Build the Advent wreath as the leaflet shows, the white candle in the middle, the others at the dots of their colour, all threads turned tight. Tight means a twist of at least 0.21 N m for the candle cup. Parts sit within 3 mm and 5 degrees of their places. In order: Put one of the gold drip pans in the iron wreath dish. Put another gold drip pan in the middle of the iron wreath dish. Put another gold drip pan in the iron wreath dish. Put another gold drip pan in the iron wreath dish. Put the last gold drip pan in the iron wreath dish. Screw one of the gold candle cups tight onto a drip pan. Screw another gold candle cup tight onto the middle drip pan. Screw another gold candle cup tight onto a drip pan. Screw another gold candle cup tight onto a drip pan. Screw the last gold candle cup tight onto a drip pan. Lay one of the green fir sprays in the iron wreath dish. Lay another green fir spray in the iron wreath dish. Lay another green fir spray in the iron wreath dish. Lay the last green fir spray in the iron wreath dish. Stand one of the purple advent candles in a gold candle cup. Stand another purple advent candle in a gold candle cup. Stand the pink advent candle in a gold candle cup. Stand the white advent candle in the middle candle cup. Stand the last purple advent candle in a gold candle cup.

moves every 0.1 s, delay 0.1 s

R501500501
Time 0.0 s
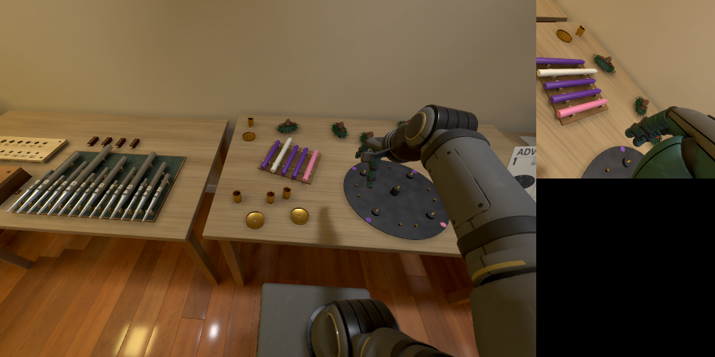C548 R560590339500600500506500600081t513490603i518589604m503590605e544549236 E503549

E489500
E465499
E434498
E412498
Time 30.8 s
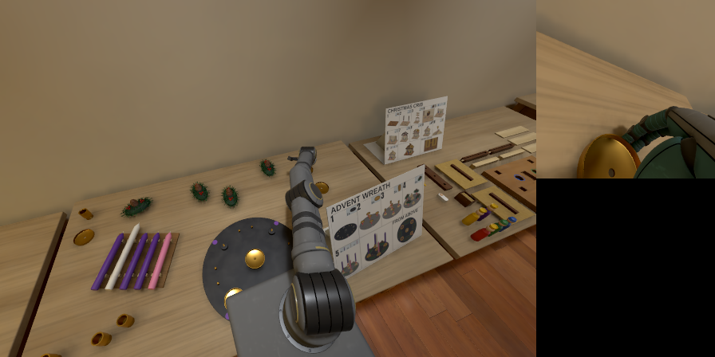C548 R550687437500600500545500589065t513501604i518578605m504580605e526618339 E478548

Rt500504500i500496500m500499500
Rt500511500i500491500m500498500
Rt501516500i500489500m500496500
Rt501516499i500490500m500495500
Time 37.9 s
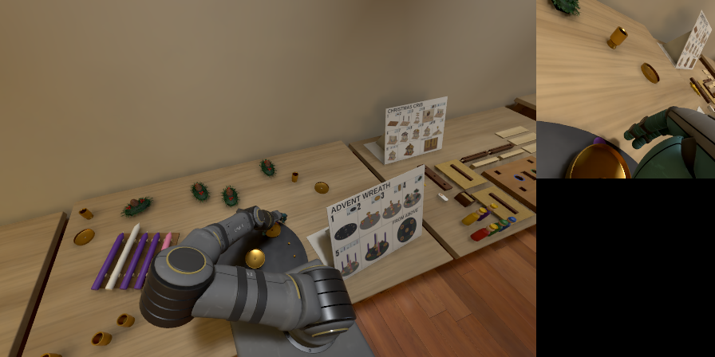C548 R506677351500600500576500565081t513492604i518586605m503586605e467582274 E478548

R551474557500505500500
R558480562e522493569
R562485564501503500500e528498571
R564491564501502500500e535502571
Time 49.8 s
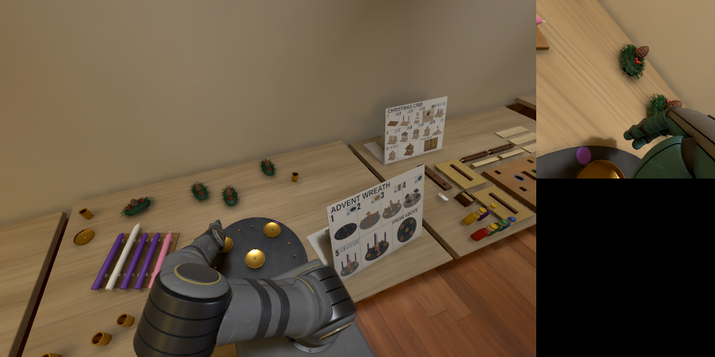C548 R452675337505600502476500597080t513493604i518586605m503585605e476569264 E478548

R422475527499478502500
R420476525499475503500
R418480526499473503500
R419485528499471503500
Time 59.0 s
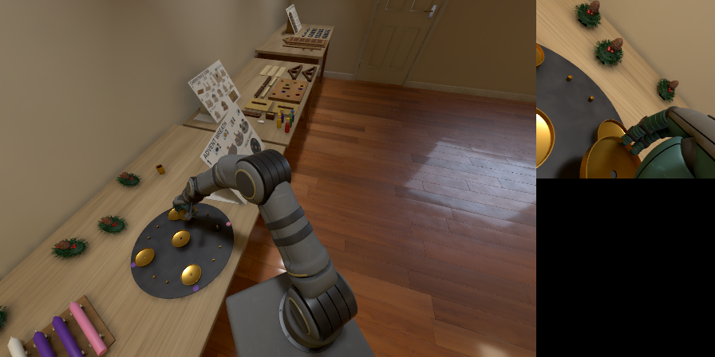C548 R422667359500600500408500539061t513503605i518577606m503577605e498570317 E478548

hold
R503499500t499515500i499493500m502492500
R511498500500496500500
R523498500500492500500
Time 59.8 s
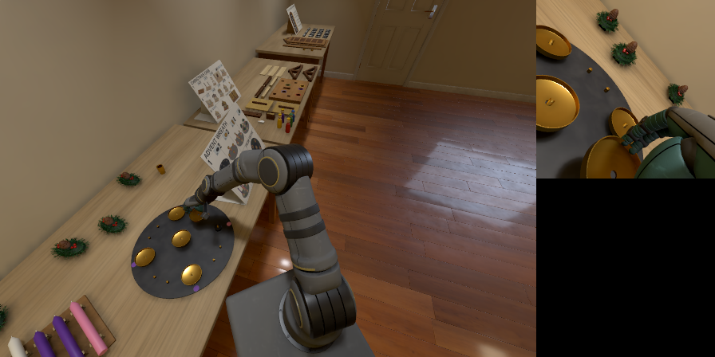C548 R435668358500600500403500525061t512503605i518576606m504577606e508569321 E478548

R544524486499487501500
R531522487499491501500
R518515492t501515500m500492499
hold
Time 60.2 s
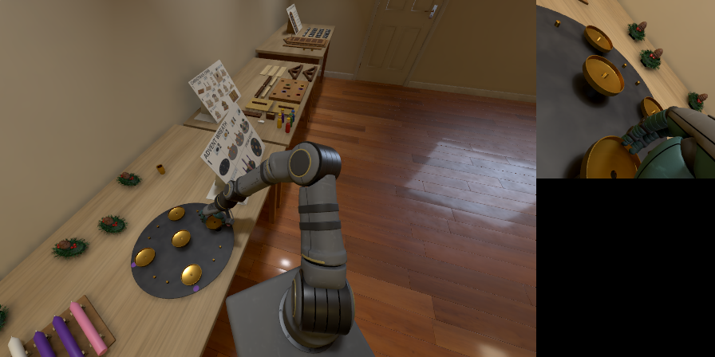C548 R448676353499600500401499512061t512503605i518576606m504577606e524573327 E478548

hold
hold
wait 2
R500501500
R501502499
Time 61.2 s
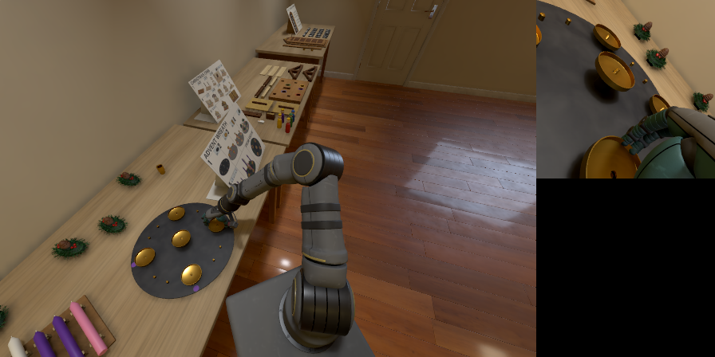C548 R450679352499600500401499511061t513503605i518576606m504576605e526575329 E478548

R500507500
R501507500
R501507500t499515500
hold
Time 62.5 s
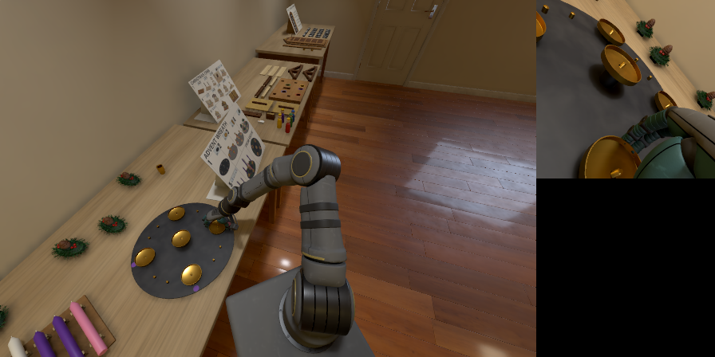C548 R450682352500600500401500511065t514501604i518578606m503578605e526578330 E478548

Rt499493500i500507500m500507500
Rt499493500i500505500
hold
hold
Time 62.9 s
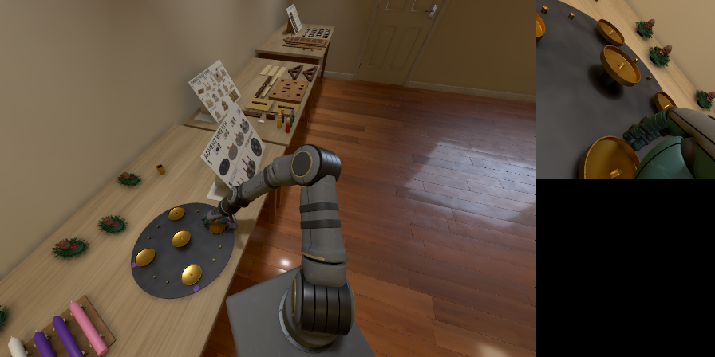C548 R450681353499600500401500511077t513495605i518585605m503584605e526578330 E478548

R498489496500498500500t500507500i500495500m500493500
R494478491500495500500t500512500i500491500m500488500
R483470474500486500500t500512500m500488500
R472470456500476500500t500510499m500493500
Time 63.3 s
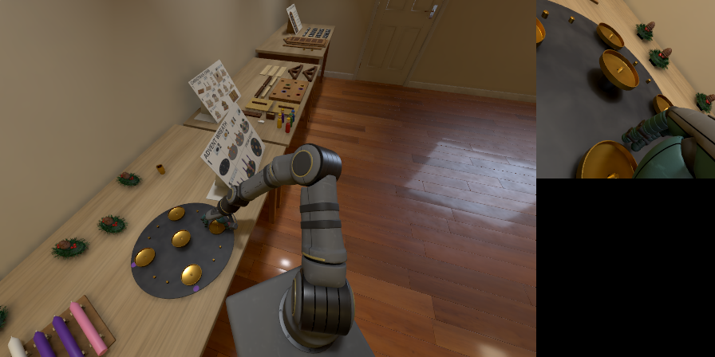C548 R449679352499600500400499509068t513499605i518580607m503580605e526576329 E478548

R463473439500468500500t500504500i500494499m500495500
R458476430500465500500t500503500i500501500m500498500
R458480425500464500500t500507500i500498500m500496500
R458483423500465500500t500502500i500498500m500498500
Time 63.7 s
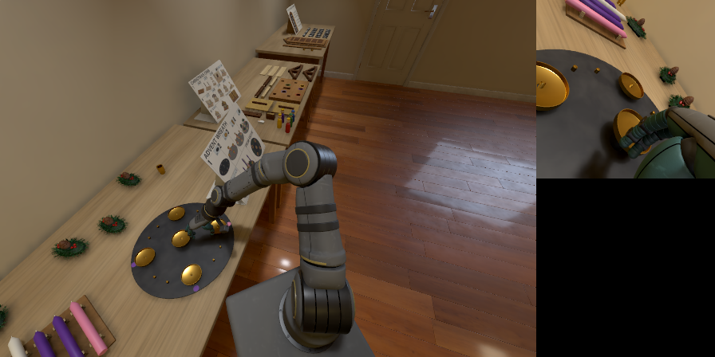C548 R439670336500600500402500480052t513507604i518573606m503571605e520571326 E478548

R459486421500466500500i500498499
R460488420500468500500i500497500
R462490419499470500500i500498500
R463493418499471500500i500498500
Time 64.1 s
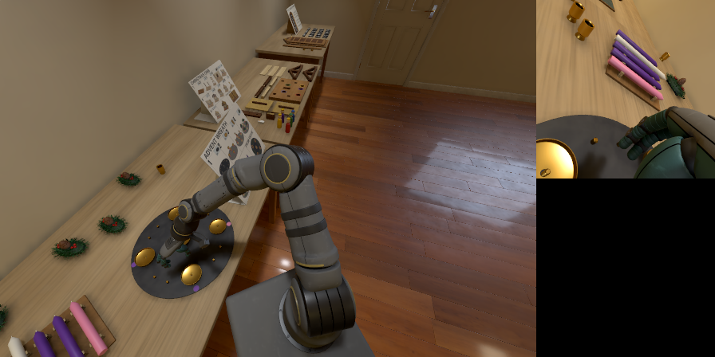C548 R426665311500600500416500445048t513510604i518572605m503570605e508571322 E478548

R465495417499473500500
R466498416500475500500e450511473
R468500416500477500500e450513469
R470502415500478501500
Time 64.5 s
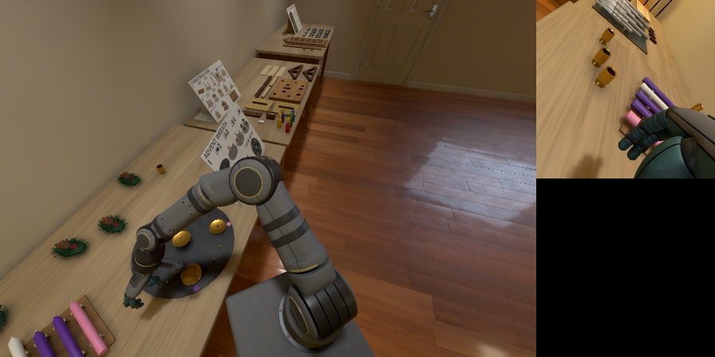C548 R414664285500600500437500423048t513510604i518570605m503570605e493574317 E478548

R472505415500480501500
R474508415500482501500
R477511420500485501500
R481512428500487501500
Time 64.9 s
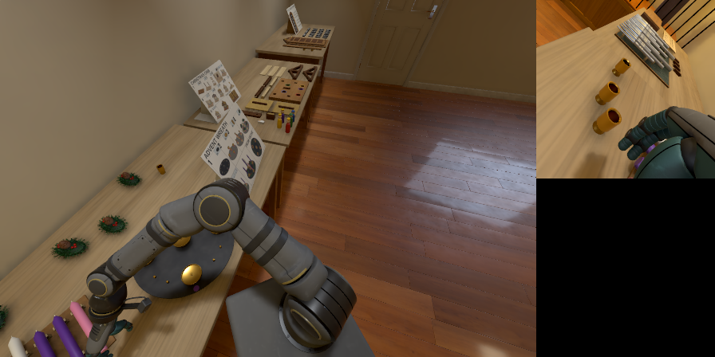C548 R404665258500600500456500410048t513510604i518570605m503570605e477580305 E478548

R486513443499491501500
R491512458499494501500
R495509476
R498505488500498500500
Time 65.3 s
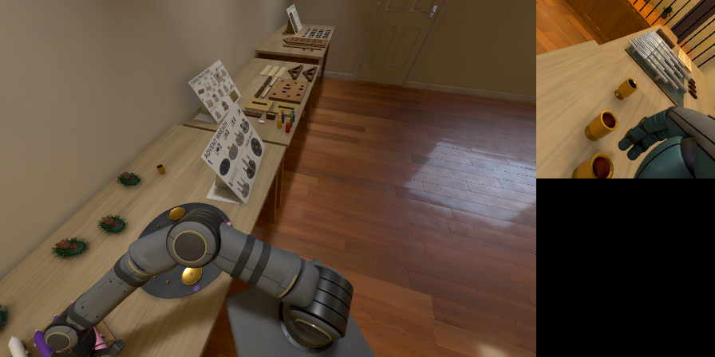C548 R399669238500600500467500406048t513510604i518570605m503570605e468587294 E478548

hold
hold
hold
hold
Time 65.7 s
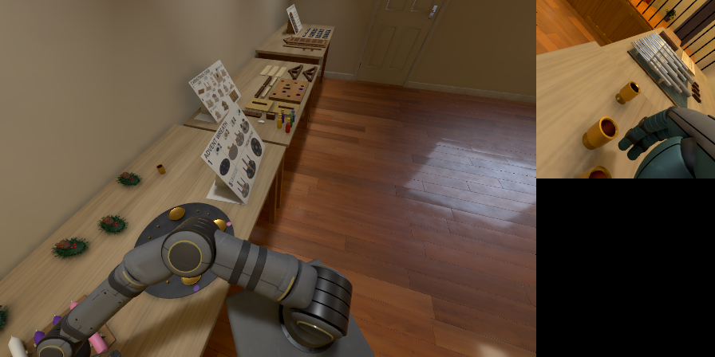C548 R398671235500600500469500405048t513510604i518570605m503570605e466589292 E478548

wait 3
R501498502
hold
hold
R500499501
hold
hold
R500506501
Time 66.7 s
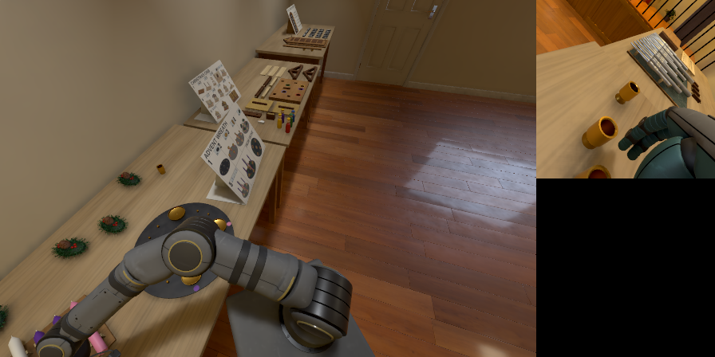C548 R398671235500600500469500405048t513510604i518570605m503570605e467589292 E478548

R500513501
R500519501
R500522501t500503500i500497500m500497500
R500521501t500508500i500492500m500492500
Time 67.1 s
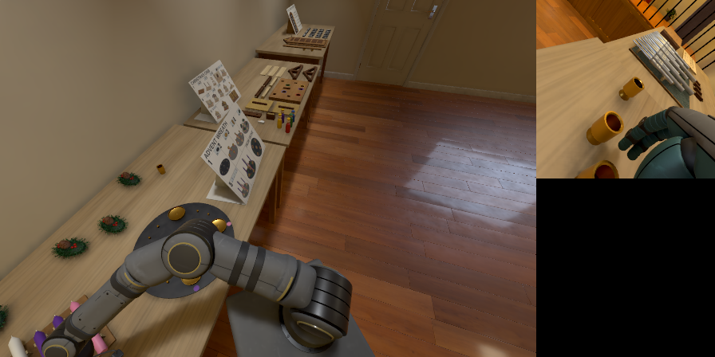C548 R397675235500600500469500405048t513510604i518570605m503570605e466591292 E478548

R500518501t500512500i500488500m500488500
R501512501t500511500i500489500m500489500
Rt500504499i500497499m500499499
Rt500508498i500496499m500499499
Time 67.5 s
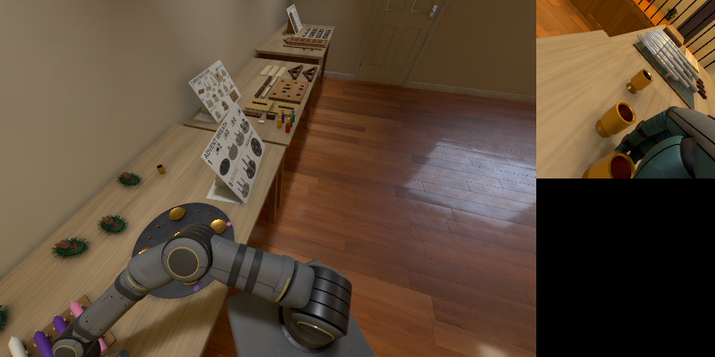C548 R397680235500600500469500405027t513519605i518559606m503558605e465595291 E478548

Rt501514496i500493498m500499499
Ri500492498m500497499
Rt502514497i500489498m500495499
hold
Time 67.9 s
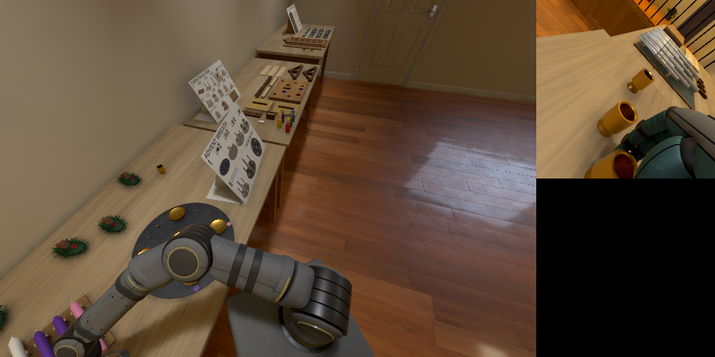C548 R397680235500600500469500405025t513521604i518559605m503558604e464595291 E478548

hold
R500487502500499501500t502514496i499490497
R502474506500496501500t502515496
R507459522500486501500t501512497i499492498m501498499
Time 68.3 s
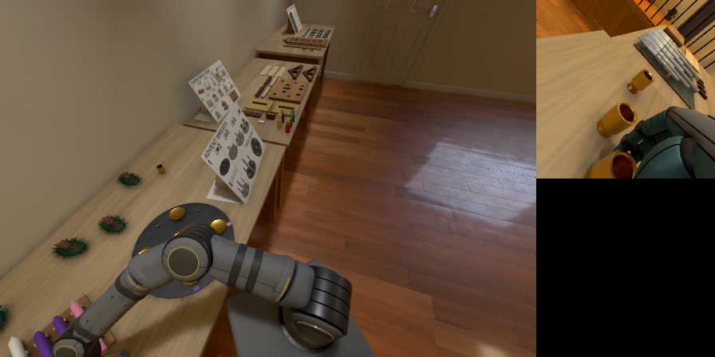C548 R398679235500600500469500405024t513521604i518558605m503557604e465595292 E478548

R515452540500475500500t501509498i499493498
R523455559500466500500t501511497i499492498
R531463571500460499500t501513497i499490498m500497499
R537473578500457499500t502514496i499489497m500496499
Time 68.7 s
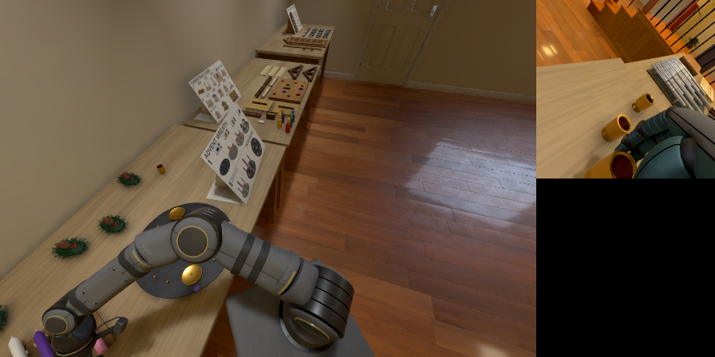C548 R402666247499600501495500400025t513521604i518559605m504558604e468590298 E478548

R540481581499456499500
R543490582499455499500
R545497582500454499500
R546504581500453499500
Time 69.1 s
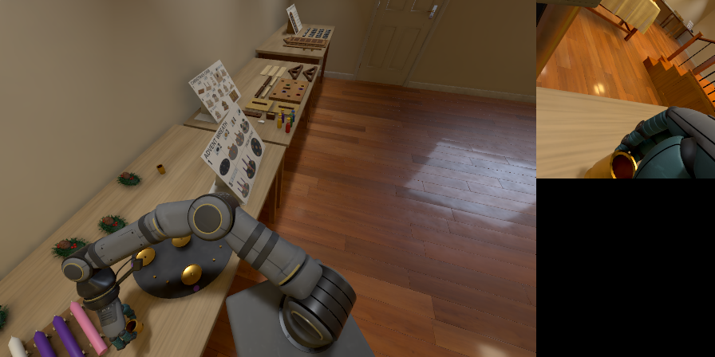C548 R414660272499600500541500409024t514521604i518558605m503557604e474589307 E478548

R546510579500453499500
R544516573500455499500
R540521564500458499500
R531522549501466499500
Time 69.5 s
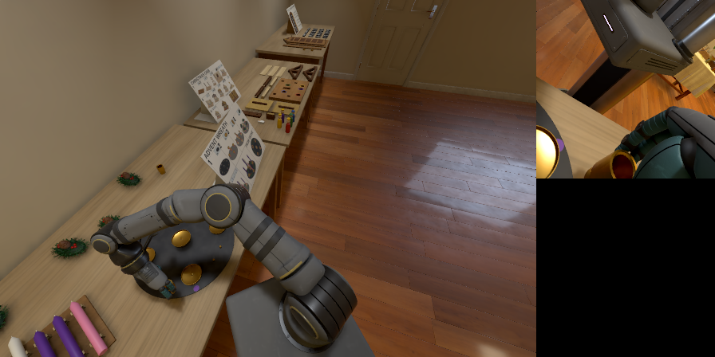C548 R428664296499600499579501439024t514521604i518558605m503557604e479589314 E478548

R523521535501474499500
R514515521501484499500
hold
hold
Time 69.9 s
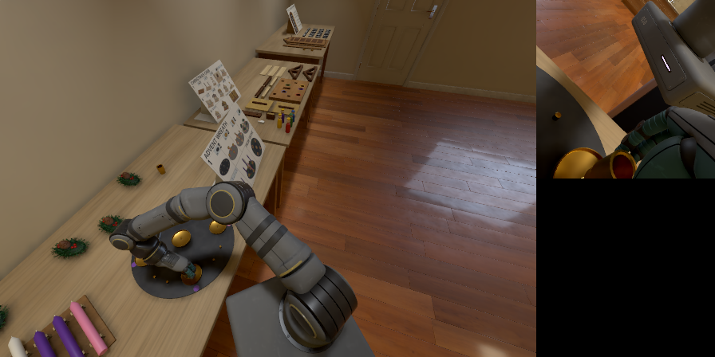C548 R435670307500600500593500463024t514521604i518558605m503557604e481590317 E478548

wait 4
R501499500
hold
Rt500514497
hold
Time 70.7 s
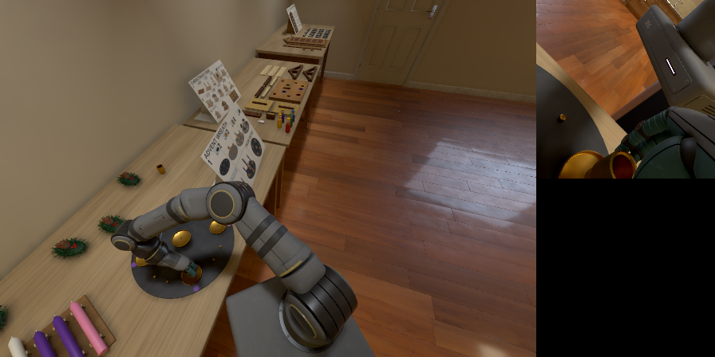C548 R435671307500600500593500465024t514521604i518558605m503557604e481591317 E478548

hold
R501500501
R501501502
R501503502
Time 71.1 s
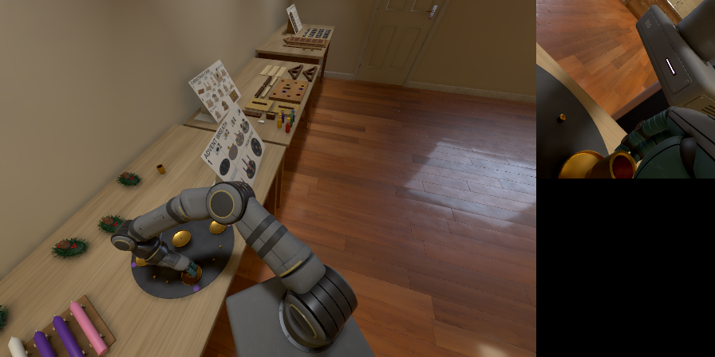C548 R435671307500600500593500465025t513521604i518558605m503557604e481591317 E478548

R501504502
R501506501
R501506501
R501507500
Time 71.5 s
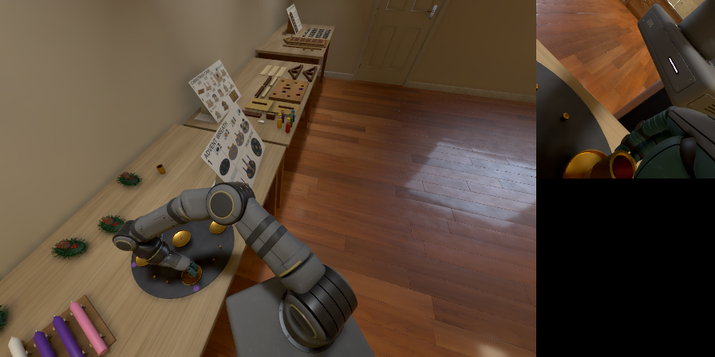C548 R435672308500600500593500465024t513521604i518558605m503557604e480592317 E478548

R501499501
hold
hold
hold
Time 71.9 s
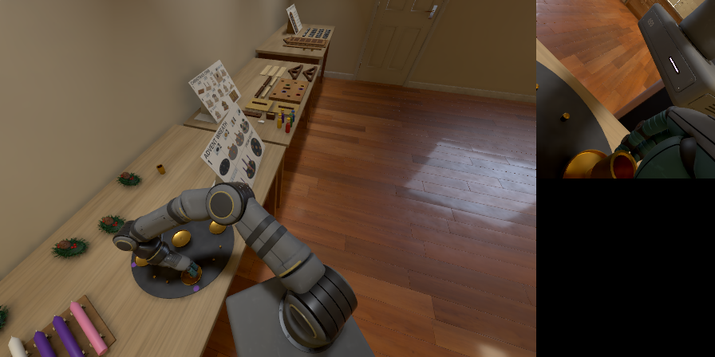C548 R435672308500600500593500465024t512521604i518558605m503557604e480592317 E478548

Rt503515496i500490498
hold
hold
R500498501
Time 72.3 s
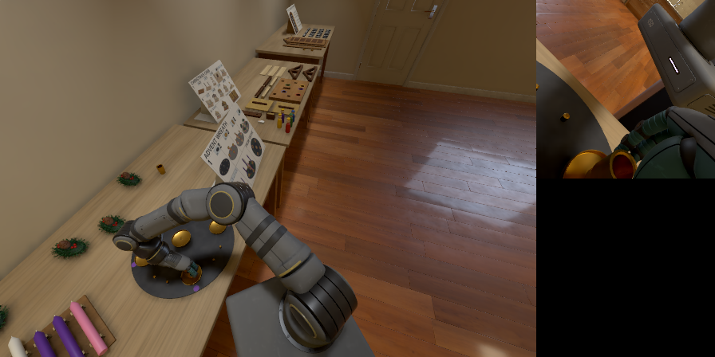C548 R435672308500600500593500465024t513521604i518558605m503557604e480591317 E478548

hold
R499500501
R500503501
R500505501
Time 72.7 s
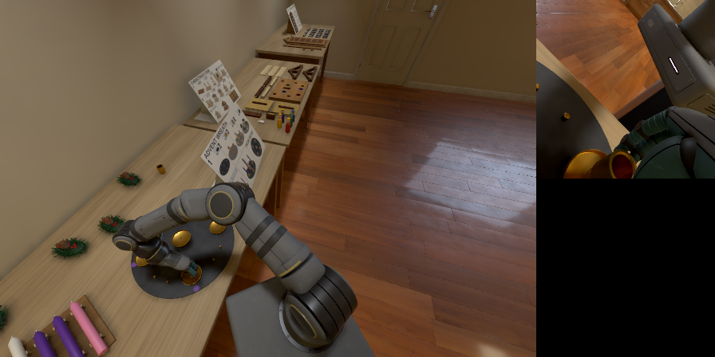C548 R435672308500600500593500465024t514521604i518558605m503557605e480592317 E478548

R501506501
R501507500
R501506500
R501498501
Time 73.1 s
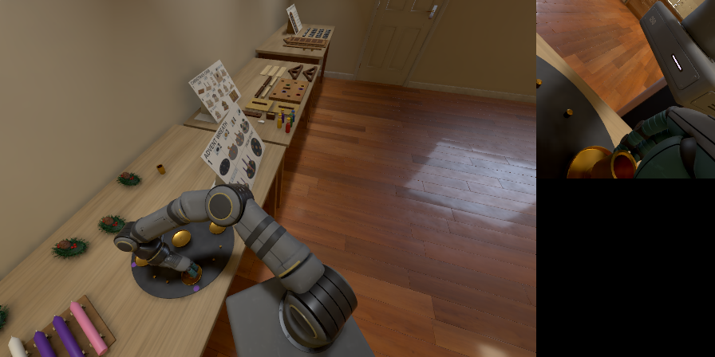C548 R435674308500600500593500464024t513521604i518558605m503557605e480593317 E478548

hold
R501498501
hold
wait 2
R502499500500506500500
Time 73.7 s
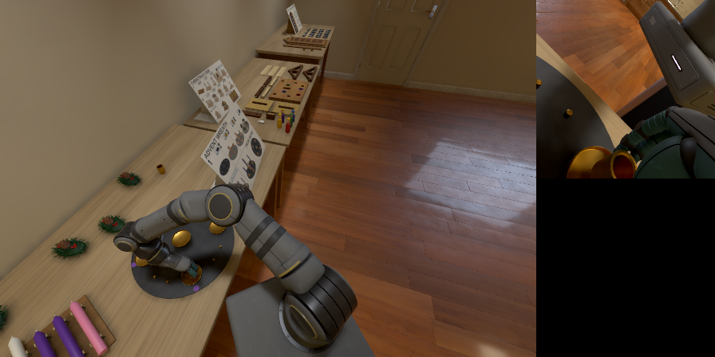C548 R435674308500600500593500464024t513521604i518558605m503557605e480593317 E478548

R503499498500513500500
R503499498500524500500
R503499498500535500500
R502499499500549500500
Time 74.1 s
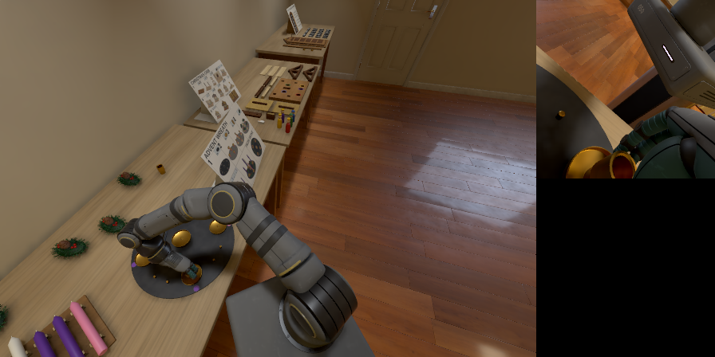C548 R435674308500600501587500451024t513520604i518557605m503557604e481592318 E478548

R502499499499561500500
R502499499499570500500
R502499499499574500500
R501499499499575500500
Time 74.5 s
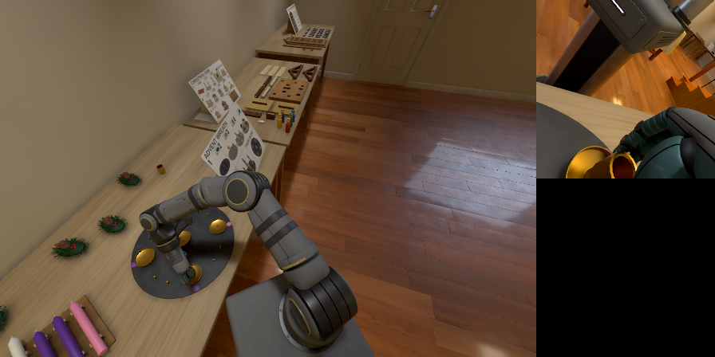C548 R435674307500600501540501408024t513520604i518557605m503556604e489590323 E478548

R501499499499576500500
R501498499499576500500
R502499499499576500500
R502499499499575500500
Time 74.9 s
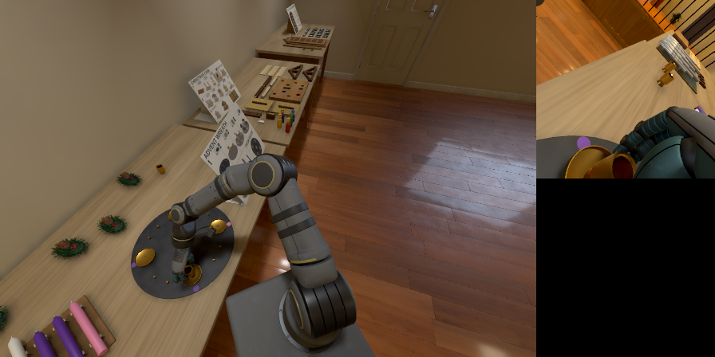C548 R435674307500600501461501408024t513520604i518557605m503557604e503581327 E478548

R502499499499575501500
R502499500499575501500
R502499500500576500500
R502499500500576500500e483474468
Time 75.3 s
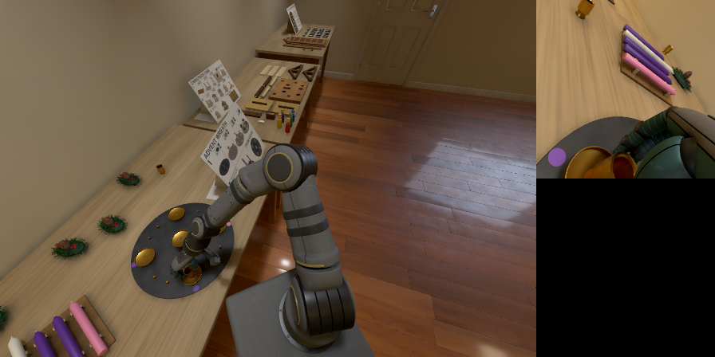C548 R435674307500600500406500465024t512520604i518557605m503557605e511570323 E478548

R502499500500576500500t505516496i499492497m500496498
R502499501501575500500
R502499501501575499500e462498475
R503499500501575499500
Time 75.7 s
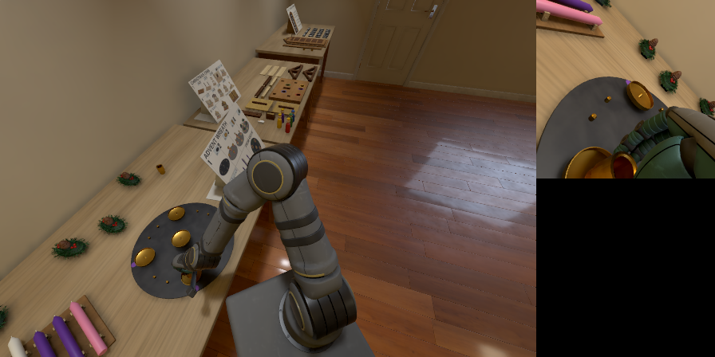C548 R435674307499600499411500545024t513520604i518557605m503557604e505563313 E478548

R503499500501575499500
R503499499501575499500
R503499499501575499500
R503499499500575499500e464532498
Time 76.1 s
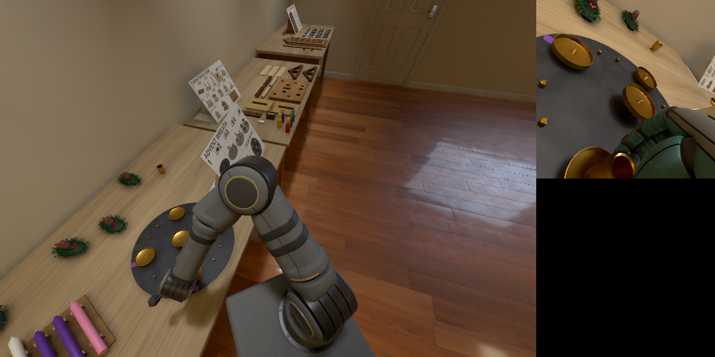C548 R435674308499600499471500596024t514520604i518557605m503556604e492566309 E478548

R503499499500575499500
R502499499500575499500
R502499499500572498500t501511497i499493498m500498499
R502499499500558498500t500504500i500498500m500499500
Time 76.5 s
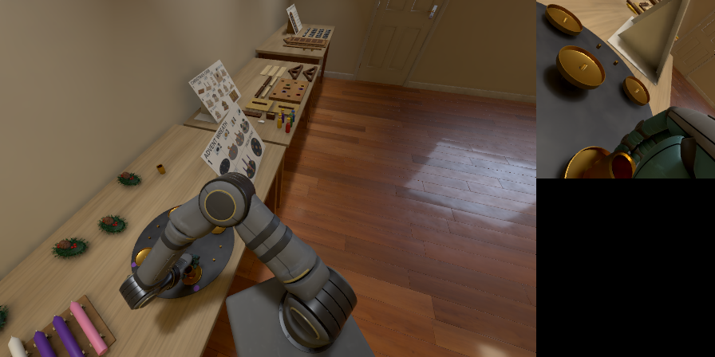C548 R435674308499600500550501586024t515520604i518558605m503556604e482576308 E478548

R502499499500540499500t500499500i500501500m500501500
Rt500499500i500501500m500502500
R501499499500505500500t500499500i500502500m500503500
R501499500500488500500t500498500i500502500m500503500
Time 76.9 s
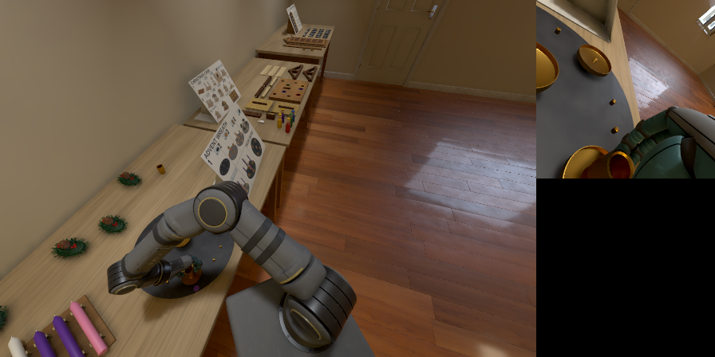C548 R436674307500600500582500557028t515518605i518559605m503558604e478583309 E478548

R501499501500472500500t499495499i500504500m500504500
R501499501500454500500t499496500m500504501
R501500501500439500500t498497500i500503500m500504501
R500500500500430500500
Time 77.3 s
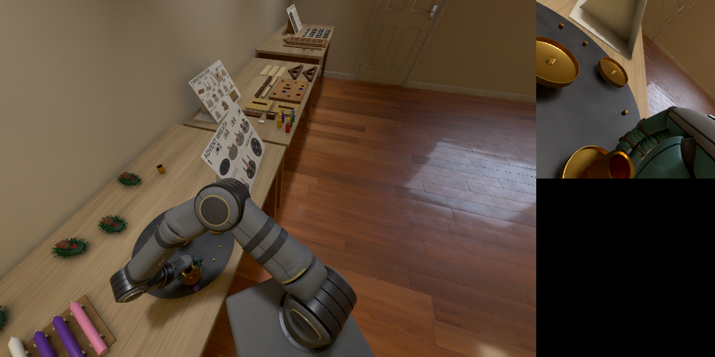C548 R436674308500600500561500579036t514514604i518563605m503562604e479580308 E478548

R501499500500425500500t499500500
R501499499500424500500e535468504
R501499499500424500500
R501499499500424500500
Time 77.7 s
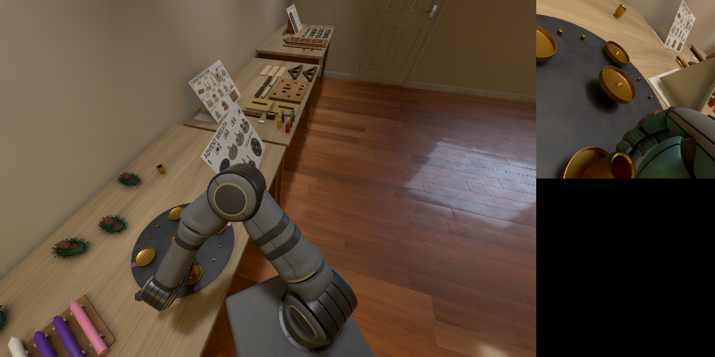C548 R435674308500600500484500599038t513514605i518564605m503564605e487570308 E478548

R502499499500424500500
R503500499499424500500e541486514
R503500499499424500500
R504500500499424500500
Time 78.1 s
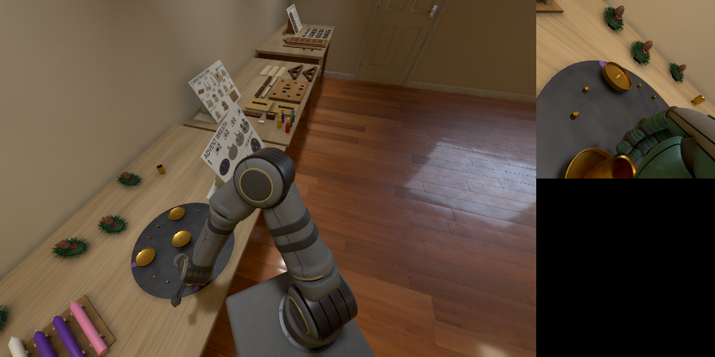C548 R434674307500600500417499555038t513514605i518564605m503564605e499563310 E478548

R504500501500424500500
R503499502500424500500
R502499503500424500500e515532533
R502499505500425501500
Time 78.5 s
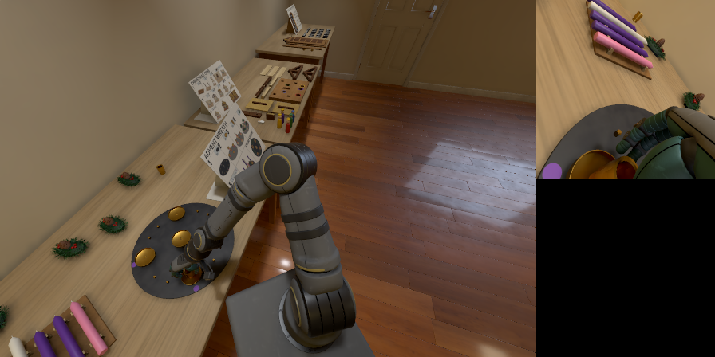C548 R435674306500600500403500475038t513514605i518564605m503564605e510566319 E478548

R501500505499425501500
R501500504499425501500e474538517
R500500503499424500500e462538509
R500499503500424500500
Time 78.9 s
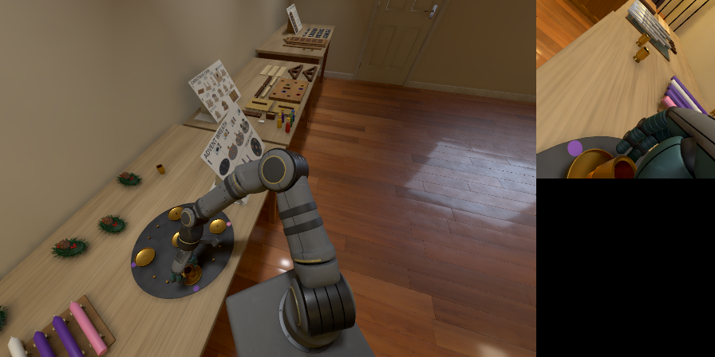C548 R436674307499600500453500412038t513514605i518564605m503564605e509577327 E478548

R499499502500424500500
R499499502500425499500
R499500501500425499500
R499500500500425499500
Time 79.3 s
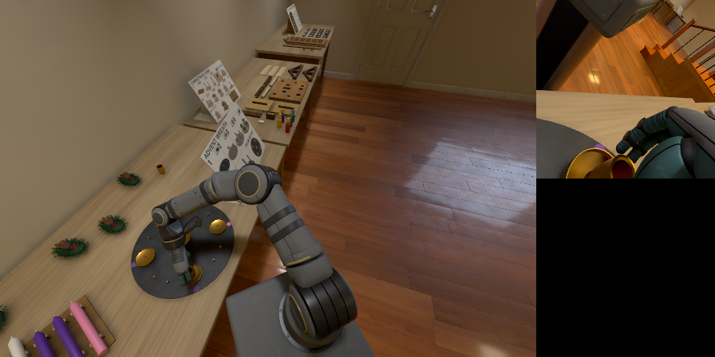C548 R436674307499600500534500406038t513514605i518564605m503564605e495588327 E478548

R499499500500428499500t500503500i500498500m500498500
R499499500500443499500t500506500i500496500m500496500
R499499500500461500500m500496500
R499500500500479500500t499500500i500496500m500496500
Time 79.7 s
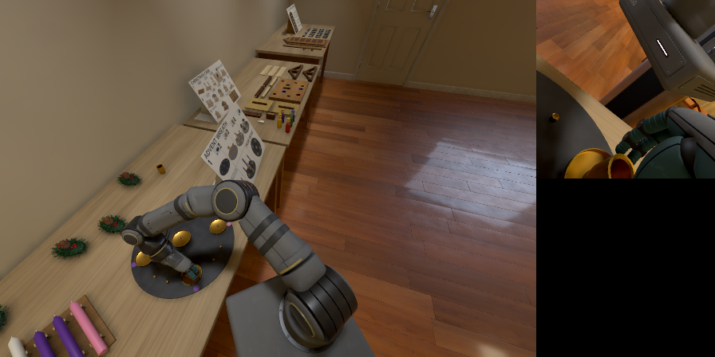C548 R436674308500600500588500453033t513516605i518562605m503562605e483593320 E478548

R500500499i500496500m500496500
Ri500496500m500496500
Rt500505499i499500500m501500500
Rt501511498i499497499m500499499
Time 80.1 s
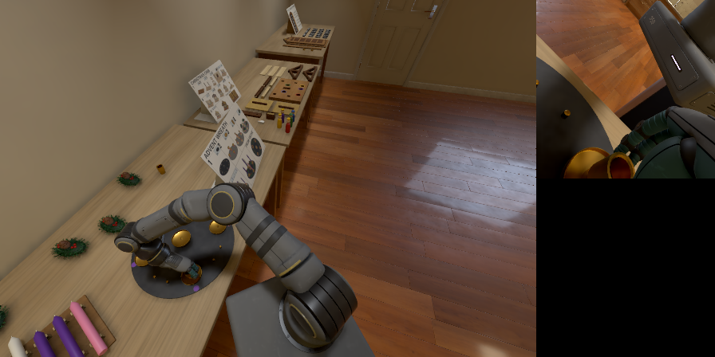C548 R436674307500600500594500465029t513515605i518557605m503557605e480593318 E478548

Rt501517497i499493498m500498499
R501499500500507500500t501518496i500491498m500496499
R501499500500520500500
R502499500500538500500i500491498
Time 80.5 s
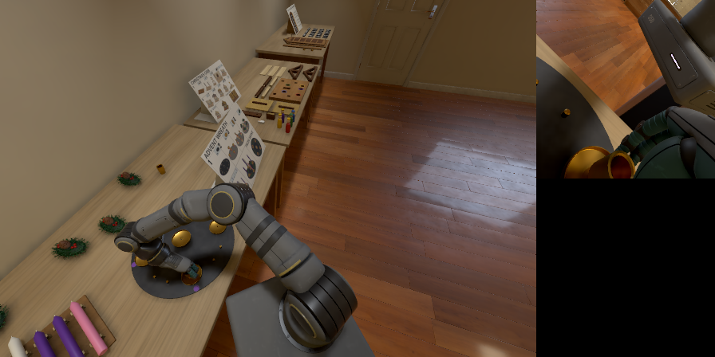C548 R436674307500600500592500462025t513519604i518557605m503556604e481593318 E478548

R502499500500555500500m500497499
R502499500500567500500t503517496
R501499500499574500500
R501499500499577500500
